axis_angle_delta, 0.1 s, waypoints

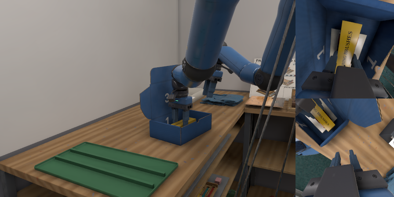R 501 -338 147, 16 15 -98, 90 -44 8, 30. L 505 -136 46, 0 0 -100, -100 -9 0, 44. Base. Camera -187 681 394, 72 -66 -21, -68 -74 -3

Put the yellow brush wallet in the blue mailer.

right position: 0.0 0.1 0.0
left position: -0.1 0.0 0.0; gripper: 5.7
base: 0.0 0.0 0.0
